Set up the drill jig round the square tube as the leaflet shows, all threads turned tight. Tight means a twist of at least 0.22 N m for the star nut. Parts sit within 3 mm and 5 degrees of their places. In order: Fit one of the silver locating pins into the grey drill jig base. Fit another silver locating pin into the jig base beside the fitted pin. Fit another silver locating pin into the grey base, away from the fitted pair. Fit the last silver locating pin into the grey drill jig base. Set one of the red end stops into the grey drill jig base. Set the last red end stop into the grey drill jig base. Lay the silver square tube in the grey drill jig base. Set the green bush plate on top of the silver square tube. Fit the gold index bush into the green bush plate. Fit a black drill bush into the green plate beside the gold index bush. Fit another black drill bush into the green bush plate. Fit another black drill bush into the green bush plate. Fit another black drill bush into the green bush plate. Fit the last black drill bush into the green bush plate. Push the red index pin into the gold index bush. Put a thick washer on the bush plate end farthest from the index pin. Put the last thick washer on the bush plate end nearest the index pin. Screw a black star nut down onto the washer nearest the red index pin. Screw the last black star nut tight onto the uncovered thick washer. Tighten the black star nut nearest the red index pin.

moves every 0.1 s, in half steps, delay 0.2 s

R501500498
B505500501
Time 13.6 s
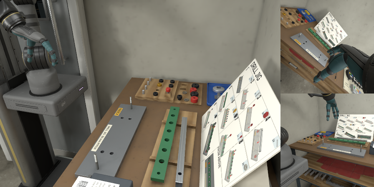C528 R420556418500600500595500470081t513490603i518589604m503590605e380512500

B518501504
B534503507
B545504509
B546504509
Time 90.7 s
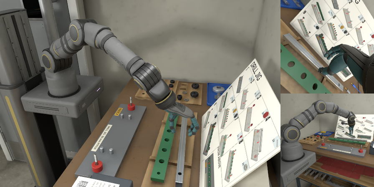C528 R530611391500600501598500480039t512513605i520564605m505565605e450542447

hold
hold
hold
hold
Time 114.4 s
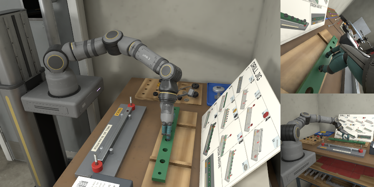C528 R520623404499600500472500404016t515520605i518559606m505537557e471563486

hold
R497480500
Rt507529489m500501498
hold
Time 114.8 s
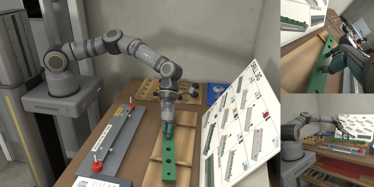C528 R520621404499600500473500404015t510520604i517559606m505537555e471562486

hold
Rt507529489
hold
Rm499496501
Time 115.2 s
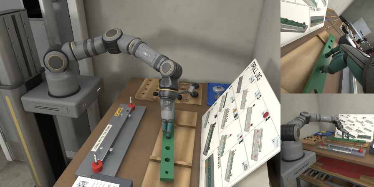C528 R520620404499600500473500404016t512520604i517559606m505538553e471561486

hold
hold
R498490499
Rt503529489
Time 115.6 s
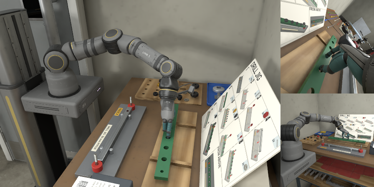C528 R520620404499600500473500404015t515520605i516559606m505535554e471561486

hold
hold
hold
hold
hold
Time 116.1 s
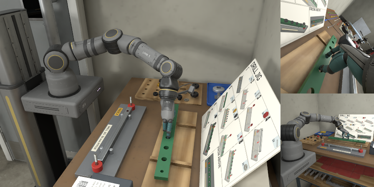C528 R520620404499600500473500404014t515520605i516559606m504534554e471561486

R497484500
R497474500
R494462501
R489452501501500498500
R479442504
R465436506
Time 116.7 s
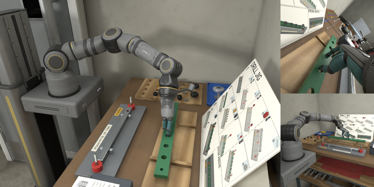C528 R520618404500600500473500404014t515520605i516559606m504534554e470560486

R449434510
R432434512503500500500
R419438515504500498500e468442546
R411444516e464444548
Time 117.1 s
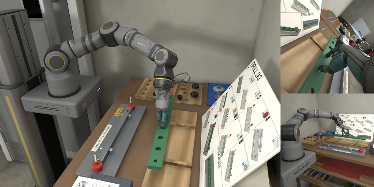C528 R515609405500600500473500404014t515520605i516559606m504534554e468554489

R407452518504500498500e461444546
R404458518506500499500e455444541
R402462517e453446537
R402466517504500501500e451448533
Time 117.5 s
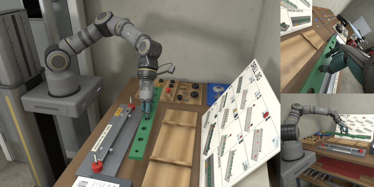C528 R502602407501600502473503404014t514520605i516559606m504534554e463545497

R405468517504500501500
R411472516
R419480515503500500500
R430488514
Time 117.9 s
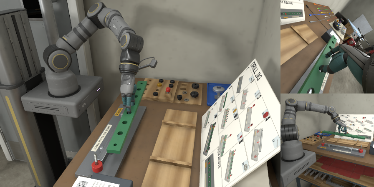C528 R487597410501600505473505404014t514520605i516559606m504534554e456537502

R449504510
R467518507
R483526502
R493524499
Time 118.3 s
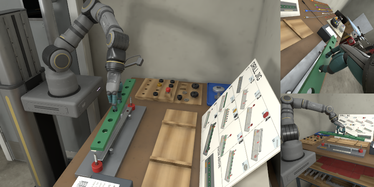C528 R476597412502600506473506404014t514520605i516559606m504534554e449532506

R497518500
R498512499
hold
hold
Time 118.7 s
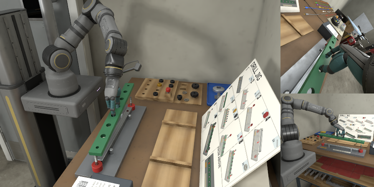C528 R475602413502600506473506404014t514520605i516559606m504534554e450532506

hold
hold
hold
hold
hold
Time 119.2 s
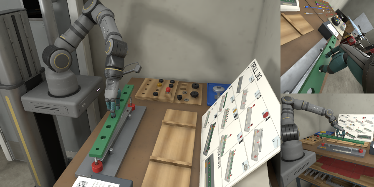C528 R475603413502600506473506404014t514520605i516559606m504534554e450533506

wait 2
R498492499500502500500
R498494499502502501500
R498494499500504503500
R498494499501504506500
R497494500499506507500
R497494500499506507500
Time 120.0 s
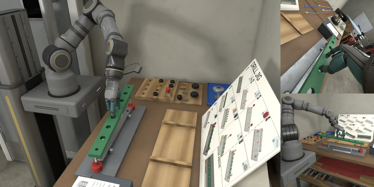C528 R475603413501600506472506404014t514520605i516559606m504534554e451533506

hold
R500494500502504504500
R498494499500502503500
hold
